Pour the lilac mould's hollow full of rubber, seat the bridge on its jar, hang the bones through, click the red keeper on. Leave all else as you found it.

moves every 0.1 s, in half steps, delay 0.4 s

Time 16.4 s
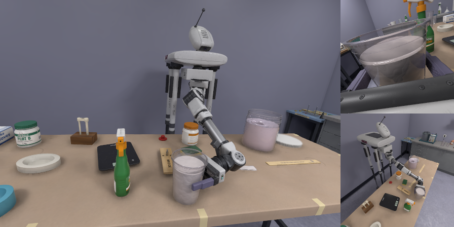C516 R515586359410502456456500590102e534538455

hold
R500502500500500500496
hold
R500502500500500500506
R502492499
R502474499
R501446502498500501506
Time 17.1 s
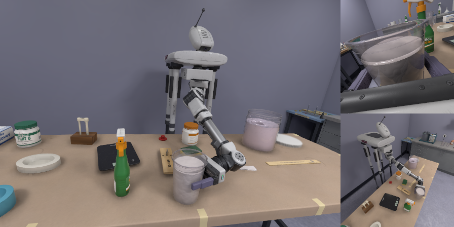C516 R515585359410502456456500590097e534538455

R499412509
R500394517498500501500
R504390522
R504392526
R505392530
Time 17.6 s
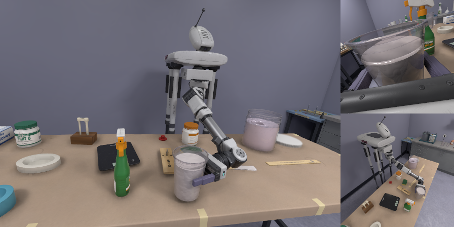C516 R516580359410502456456500590097e533535455

R506392532
R506392532
R505396530
R505400530e483448533
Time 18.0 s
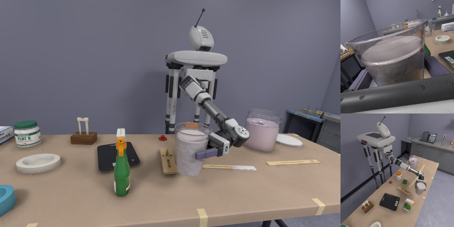C516 R516559363410503456456500590097e528520459

R504412526e483460528
R504432520
R503456512
R502478506
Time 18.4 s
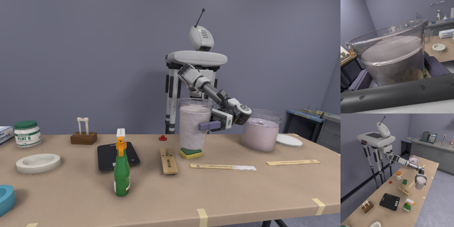C516 R518539369410503456456500590097e525506465

hold
hold
hold
hold
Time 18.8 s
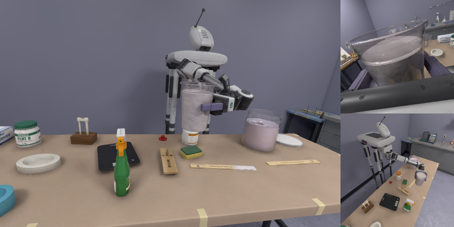C516 R518527373410502456456500590096e523499470

R501494502
R500494504
hold
R499494503
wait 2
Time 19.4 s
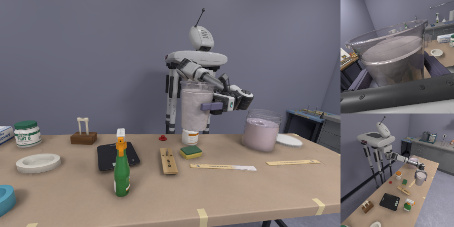C516 R518527373410502456456500590096e523499470

hold
B498502500
B495507500
R501494504499500503500 B492513500
B489519500
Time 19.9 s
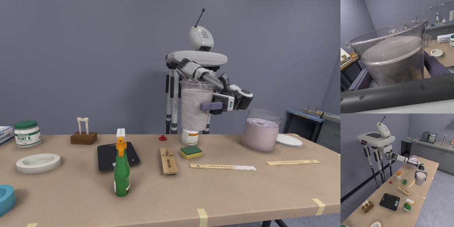C516 R518527373410502456456500590096e522498470

B486524500
B482528500
B480532500
B477536500
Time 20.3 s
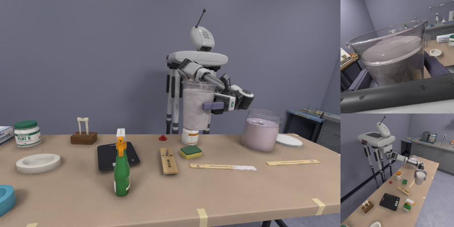C516 R521527376410502457457500590096e525498472

B476540500
B474542500
B473544500
B472545500
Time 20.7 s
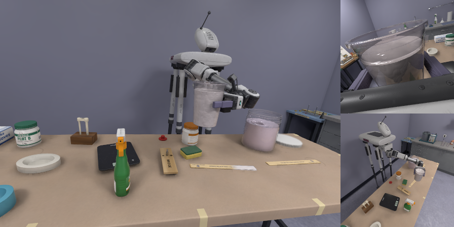C516 R532527385410502456456500590096e535498481

B472545500
B472545500
B473544500
B473543500
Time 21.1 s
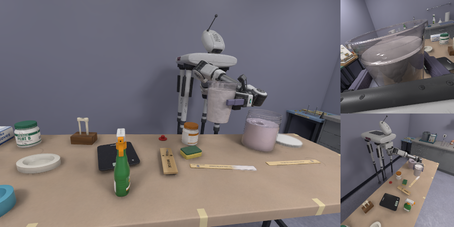C516 R548527398410502456456500590096e550498493

B475541500
B476538500
B479535499
B481531500
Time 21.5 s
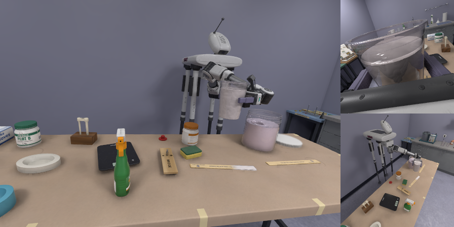C516 R564527412410502456456500590096e567498507

B484526500
B487521500
B490516500
B493511500
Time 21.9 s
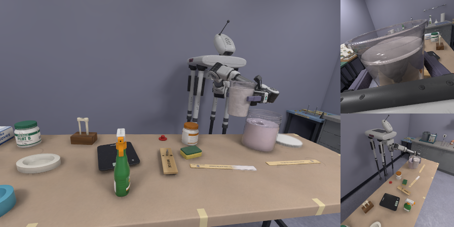C516 R578527423410502457457500590096e581498519

B496506500
hold
hold
hold
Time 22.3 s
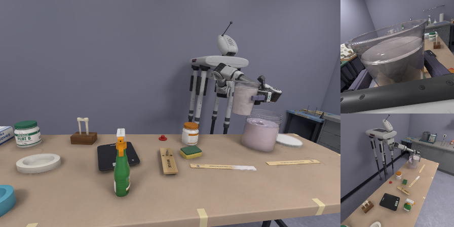C516 R586527429410502457457500590096e589498526

hold
hold
R510478509500492500500e482492514
R519458516499482498500e462484530
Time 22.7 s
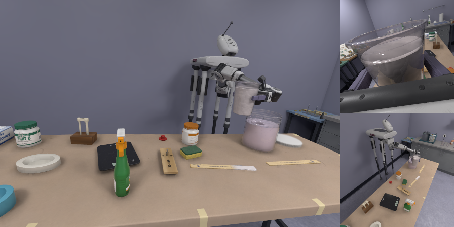C516 R586527430410502457457500590096e591498527

R529432525499470498500e443480546
R535418529499464498500e429490554
R540410531499460496500e422504554
R541410533499460496500e424522547
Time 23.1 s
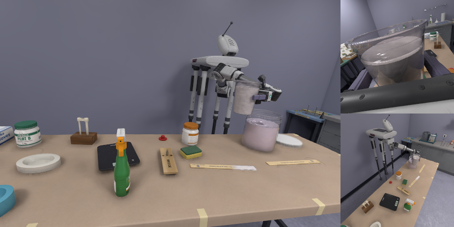C516 R587525431412502453453500588096e589498528

R541408533497460497500e430530540
R543408533497460497500e440534534
R544408534497460497500e450528532
R545412538499460496500
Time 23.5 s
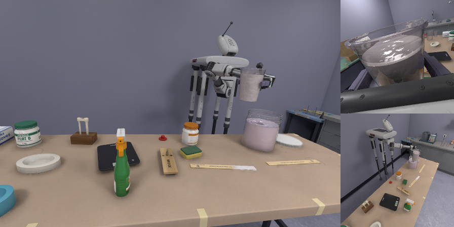C516 R595510437426505432432502574097e576496538

R545422544499458496500
R547438555498458494500
R546462568499458496500
R545482581500460496500
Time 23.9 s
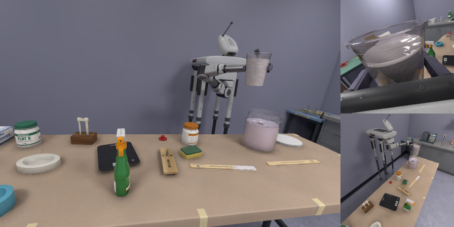C516 R603492443448506415415505552097e563502545

R536494591500460496500
R527496595502458495500e446552564
R513498598503458497500e445556578
R505498601503460497500e448556587
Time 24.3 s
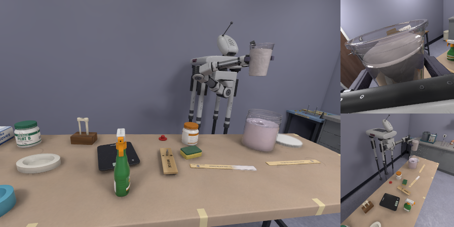C516 R613482455475507403404508526097e555504555

R503500600502460495500e455566582
R502502598502458495500e464576572
R502510592503458497500
R502520583503458497500
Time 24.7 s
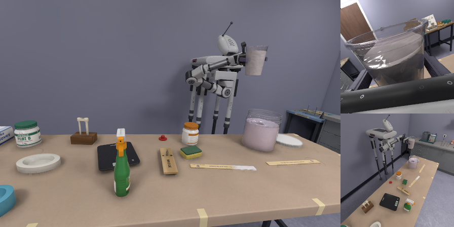C516 R617481475504510401401511498097e544514568

R504532571503458497500
R504542561505458496500
R504554548505460496500
R504566537505460496500
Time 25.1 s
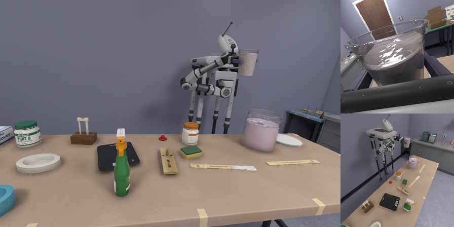C516 R617483495532512406406513470097e537528583

R506580526505458496500
R507590519505456496500
R507596512505458496500
R508598510506458498500
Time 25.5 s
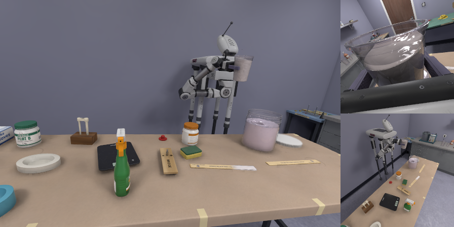C516 R618493506556513419418516446097e535550587

R507598508506458498500
R506594509506460498500
R506580509506468498500
R503558507504476499500
